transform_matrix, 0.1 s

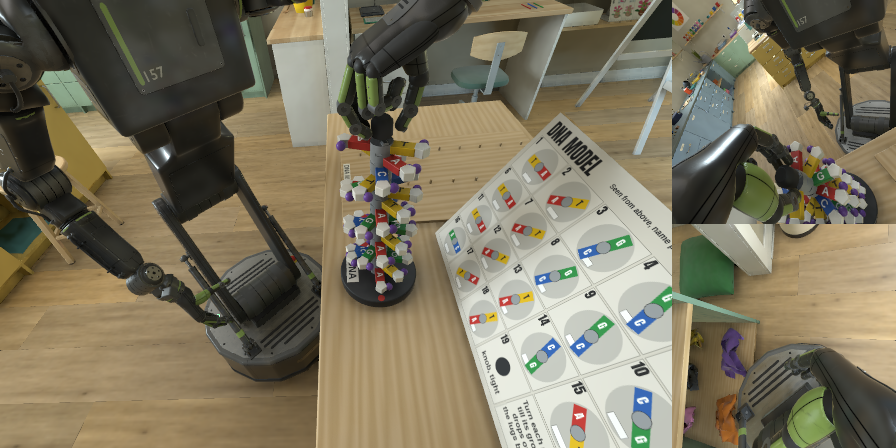R 121 -144 545, 10 87 -48, 43 -47 -77, 96, tips 15 -12 123, 21 106 124, 4 106 125, -13 107 122, -28 104 102. L 492 81 1121, 1 -1 -100, 65 76 0, 29, tips 16 -25 124, 24 -69 126, 6 -69 125, -10 -40 66, -22 -39 60. Base. Camera 713 -194 1307, -54 45 -71, 69 71 -8
right matrix: 0.898 0.428 0.101 0.121 0.127 -0.473 0.872 -0.144 0.421 -0.770 -0.479 0.545; gripper: 0.096; thumb: 0.015 -0.012 0.123; index: 0.021 0.106 0.124; middle: 0.004 0.106 0.125; ring: -0.013 0.107 0.122; little: -0.028 0.104 0.102
left matrix: -0.758 0.652 0.005 0.492 0.652 0.758 -0.007 0.081 -0.009 -0.002 -1.000 1.121; gripper: 0.029; thumb: 0.016 -0.025 0.124; index: 0.024 -0.069 0.126; middle: 0.006 -0.069 0.125; ring: -0.010 -0.040 0.066; little: -0.022 -0.039 0.060
base: 0.000 0.000 0.000

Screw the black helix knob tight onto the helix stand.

right matrix: 0.898 0.429 0.102 0.121 0.128 -0.474 0.871 -0.144 0.422 -0.769 -0.480 0.545
left matrix: -0.759 0.651 0.005 0.492 0.651 0.759 -0.007 0.081 -0.009 -0.002 -1.000 1.130; gripper: 0.035; thumb: 0.015 -0.021 0.125; index: 0.024 -0.073 0.126; middle: 0.006 -0.073 0.125; little: -0.021 -0.039 0.060
